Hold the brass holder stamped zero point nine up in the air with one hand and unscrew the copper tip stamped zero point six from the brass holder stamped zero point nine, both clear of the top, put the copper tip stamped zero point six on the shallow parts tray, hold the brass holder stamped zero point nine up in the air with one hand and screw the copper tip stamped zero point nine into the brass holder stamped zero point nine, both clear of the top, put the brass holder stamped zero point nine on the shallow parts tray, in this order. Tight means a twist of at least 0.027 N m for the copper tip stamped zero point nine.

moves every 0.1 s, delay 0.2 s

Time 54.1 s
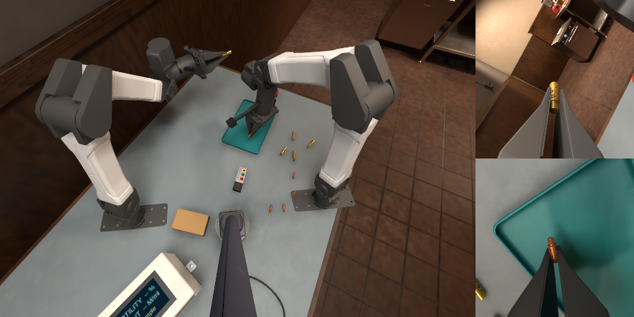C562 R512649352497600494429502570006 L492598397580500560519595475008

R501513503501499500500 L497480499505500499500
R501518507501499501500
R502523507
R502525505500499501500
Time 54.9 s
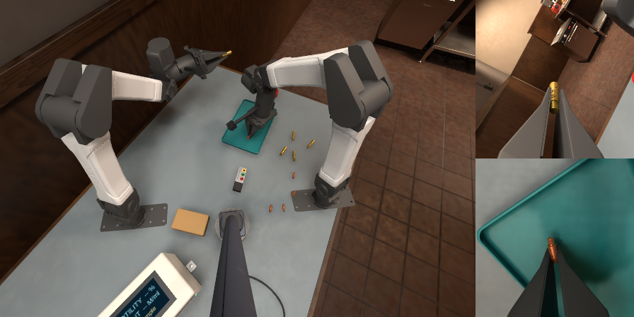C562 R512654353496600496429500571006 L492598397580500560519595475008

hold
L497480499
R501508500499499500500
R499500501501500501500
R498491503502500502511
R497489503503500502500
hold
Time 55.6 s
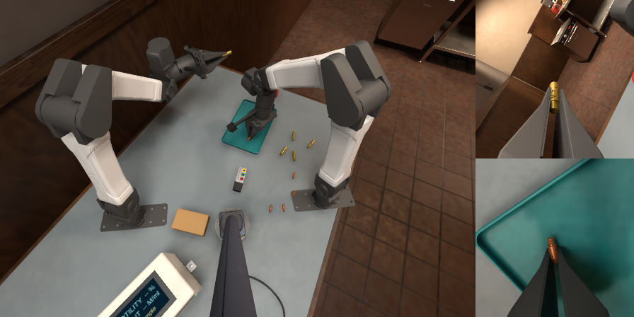C562 R512655353495600496429500571013 L492598397580500560519595475008

hold
R499489502
R500485500501500501500
R502478497500500500504
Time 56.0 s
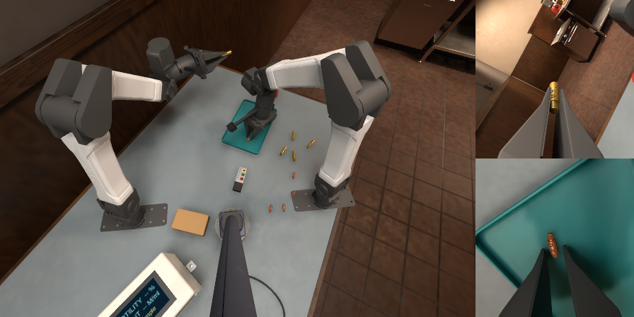C562 R512655353495600496429500570017 L492598397580500560519595475008

R503469492499497499500
R504461485499494499500
R506459470499489498500
R510461451498482496500
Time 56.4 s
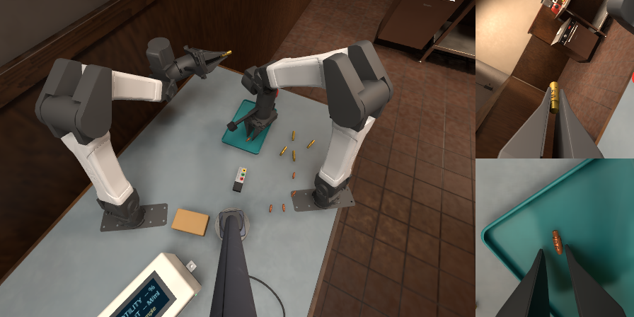C562 R512651352496600494429502570021 L492598397580500560519595475008

R514468434498476494500
R519476423497471493500
R527488415496470492500
R533497412496470491500
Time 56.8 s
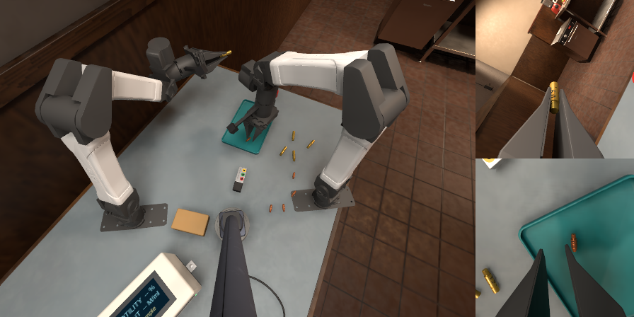C562 R512641340498600495418501557021 L492598397580500560519595475008

R535505413497472492500
R533510416498475493500
R527515420498478496500
R519519426498482498500
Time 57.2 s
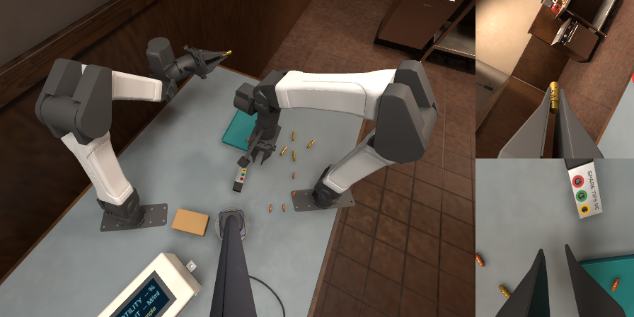C562 R519641314505600492405508532021 L492598397580500560519595475008

R514520436498487500500
R509520446499491501500
R504515460499495502500
R501511472499497502500
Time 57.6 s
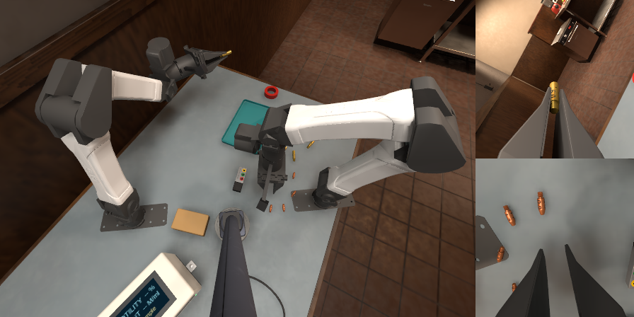C562 R527646294511599492401512510021 L492598397580500560519595475008

R499507483
hold
hold
hold
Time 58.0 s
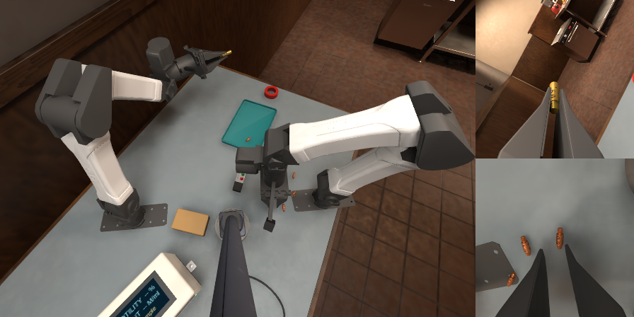C562 R528649288512599492401512506021 L492598397580500560519595475008

R495509500500505501500
R494516504501508501500
R495521504501509501500
R497523504500507500500
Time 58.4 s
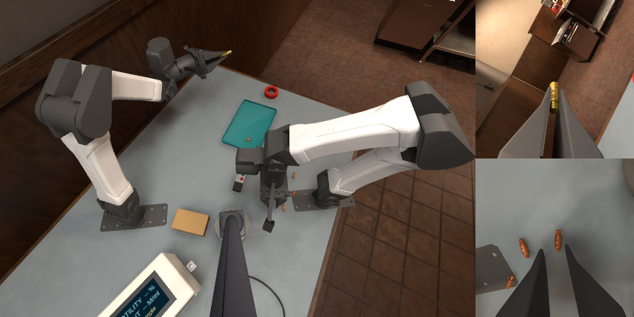C562 R527650288511599492401511508021 L492598397580500560519595475008

R500521503500505499500
R500517502500504499500
R500512501500503499500
hold
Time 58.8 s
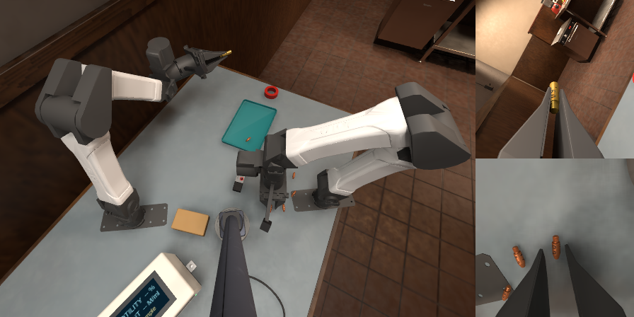C562 R527655289512599492401512512021 L492598397580500560519595475008

hold
R500504499499503500500
R500501498
R500504497498503500500
R500507497
R500508497498503499500
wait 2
R500508497498503499479
hold
R502507497
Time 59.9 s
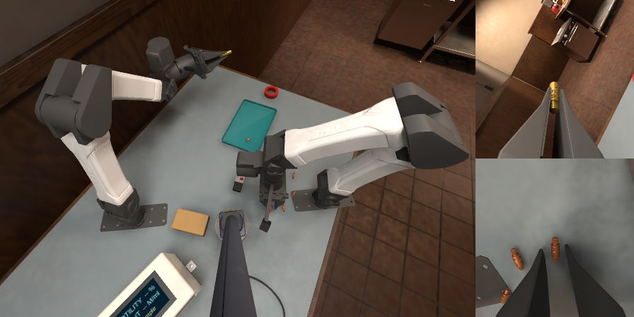C562 R527655289511599492401512512015 L492598397580500560519595475008

hold
R505504498
R507489502498500496500
R508472507498499496500
R502456515497500498500
R491442524496503502500
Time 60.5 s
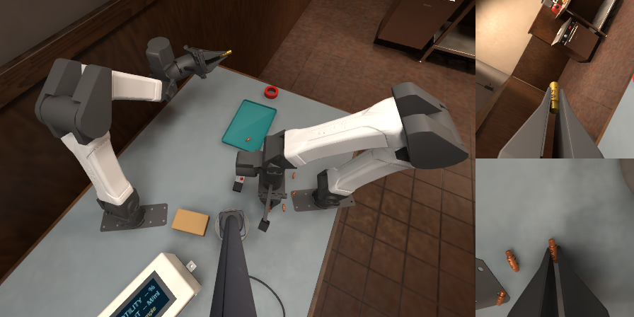C562 R526655289511599492402512513006 L492598397580500560519595475008

R481437535496507505500
R478439544496511506500 L498482498
R480443551497514507500 L504485495504500499500
R483447557497515507500 L511487490503500498500
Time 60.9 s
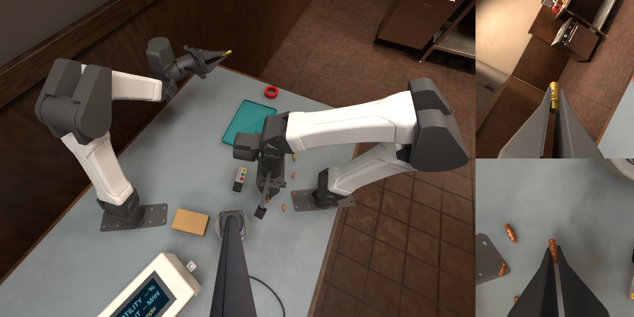C562 R522641297507599490402509520006 L492598397580500560519595475008

R489453562498517508500 L518487485503501498500
R495456566499517509500 L524487481504502498500
R501459570500518510500 L530487475505504498500
R507462573501518510500 L531487472505504498500
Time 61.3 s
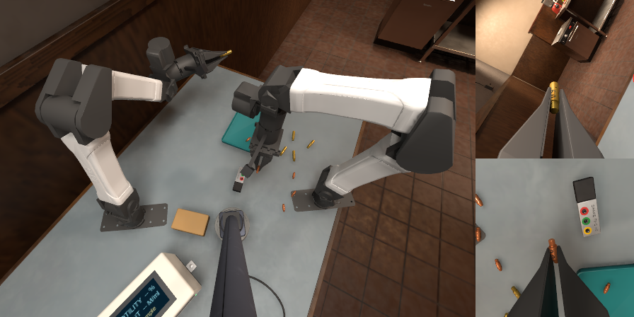C562 R515627316495600492408499538006 L495598396580500560519595475008

R512464573503517510500 L530487472506504498500
R517467572504517509500 L529486471505503498500
R522470570505517509500 L528486471505503498500
R528472570505518508500 L527486470505503499500
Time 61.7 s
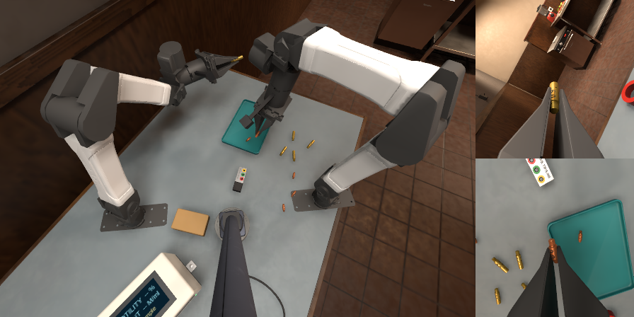C562 R516616339485599499419488557006 L504598389583500555517595474008

R534474570505520507500 L526486470505503498500
R538476570506522506500 L523486471505503498500
R538479569506525505500 L520487474505503498500
R532481565506526503500 L516487477505502499500
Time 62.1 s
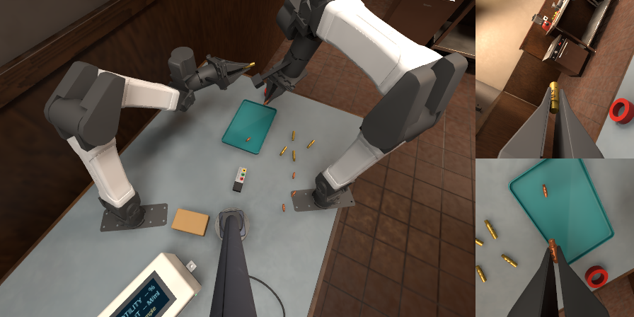C562 R525608361479597510434478572006 L513598382586500551516595473008

R510486554505522503500 L510486482505502499500
R487492541504516503500 L506485487
R477498524 L502486491
R476501512501504501500
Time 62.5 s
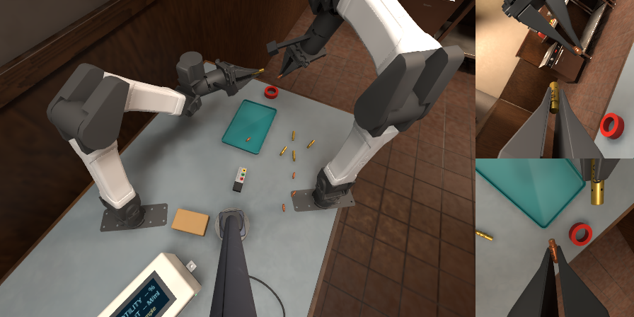C562 R533602379479595522452470582006 L518599376588500548515595473008

R482501507
R490499507502502500500
hold
hold
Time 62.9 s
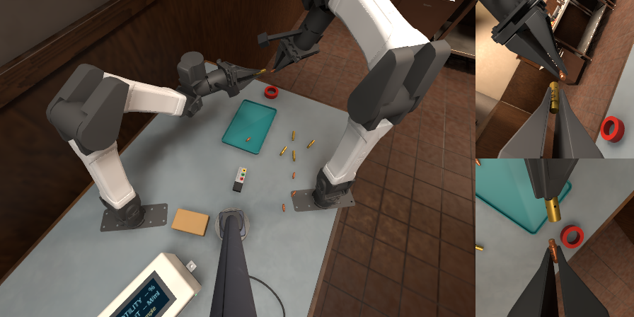C562 R528603380478595522455470584006 L518598376588499548515595474008

R497498503500503499500
R496498499498503498500
R495496498
R495495497
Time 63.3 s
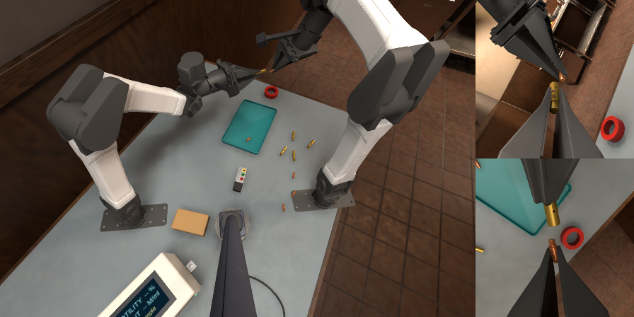C562 R527603381479595522456470585006 L518598376588499548515595474008

R496497498
R497498500498502499500
hold
hold
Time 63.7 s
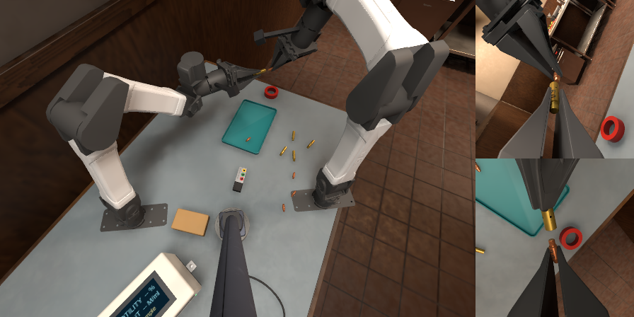C562 R526601380479595523456470585006 L518598376588499548515595474008

hold
R497499501499503500500 L500492496501500498500
R495497500500504501500 L500495499499500498500
R494497500
R494497500500503501500
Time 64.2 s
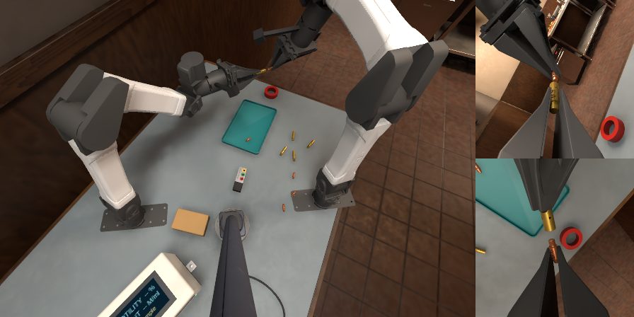C562 R526600380479595522457471585006 L518598376588499548515595474008

R495497500 L500495499499500498500
hold
hold
R497498498501499500500 L501496499501500499500
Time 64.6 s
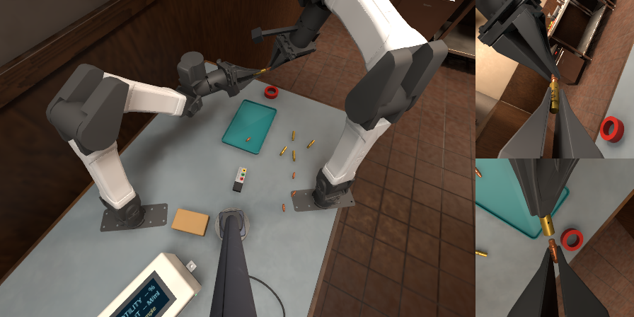C562 R525600380479595522459471586006 L518598376588499548515595473008

R496498496501497500500 L501496499503501500500
R495498495502496500500
R494498494
R493497494501496500500
R493497494501496500500
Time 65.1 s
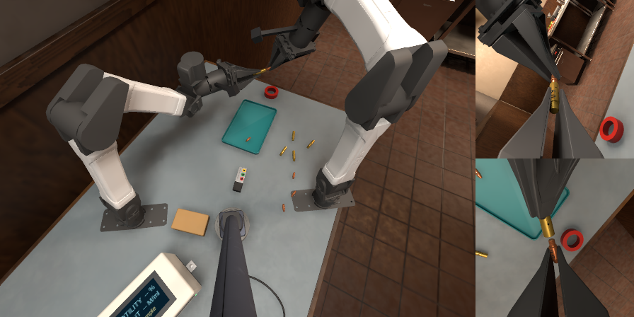C562 R524600380479595522458471586006 L518598376588499548515595473008

R493497494502496500500
R493498494501496500500
hold
hold
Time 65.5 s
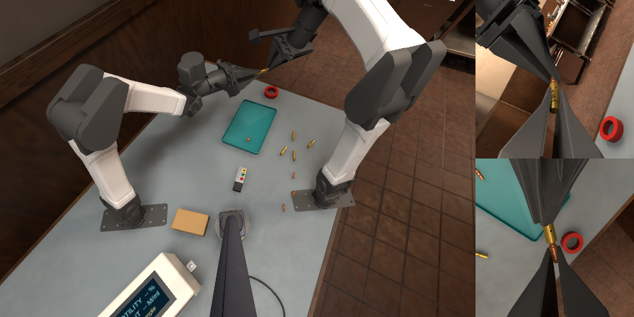C562 R523600379479595522456471585006 L518598376588500548515595473008

R493496496502499501500 L500493499521501510500
R494494497503501502500 L499492500540501521500
L499492501559500533500
L499491502571499541500
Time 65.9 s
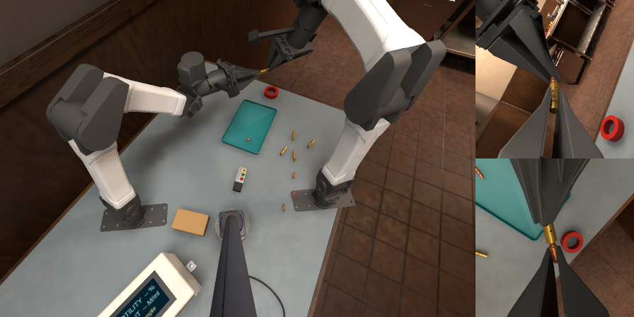C562 R523601379480595522456471585006 L518599376588499548511598481008

L498488503580498546500
L496485506585498548500
L495484507587497549500
R495494497502500503500 L495484508589497550500
